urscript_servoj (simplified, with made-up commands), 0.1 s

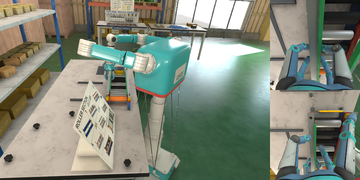R joints 89 19 -67 72 -93 94 77, 483 3 1035, 0 1 -100, -99 12 0, 32, tips 0 -23 123, 92 0 112, 0 23 123, -94 0 111. L joints 93 50 -93 116 -87 71 -14, 384 145 978, 0 1 -100, -12 -99 -1, 37, tips 0 25 122, 25 0 122, 0 -25 122, -25 0 122. Torso joints 497. Base. Camera -448 1084 1586, 46 -74 -49, -83 -56 6
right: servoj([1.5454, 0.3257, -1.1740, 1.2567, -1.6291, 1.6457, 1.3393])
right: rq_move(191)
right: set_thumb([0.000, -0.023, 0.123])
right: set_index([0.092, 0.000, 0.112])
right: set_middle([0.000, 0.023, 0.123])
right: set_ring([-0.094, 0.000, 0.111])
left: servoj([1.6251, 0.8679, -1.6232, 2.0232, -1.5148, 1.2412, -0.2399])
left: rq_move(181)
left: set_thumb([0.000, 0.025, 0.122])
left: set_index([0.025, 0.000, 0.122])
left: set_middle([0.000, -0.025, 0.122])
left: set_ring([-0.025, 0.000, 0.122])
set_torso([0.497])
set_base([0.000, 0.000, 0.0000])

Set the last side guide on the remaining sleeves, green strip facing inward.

right: servoj([1.5452, 0.3263, -1.1739, 1.2581, -1.6291, 1.6457, 1.3401])
right: rq_move(190)
right: set_thumb([0.000, -0.022, 0.123])
right: set_index([0.096, 0.000, 0.108])
right: set_ring([-0.097, 0.000, 0.108])
left: servoj([1.6187, 0.8651, -1.6266, 2.0230, -1.5244, 1.2364, -0.2369])
left: rq_move(211)
left: set_thumb([0.000, 0.008, 0.115])
left: set_index([0.001, -0.005, 0.110])
left: set_middle([0.003, -0.002, 0.111])
left: set_ring([-0.002, -0.005, 0.110])
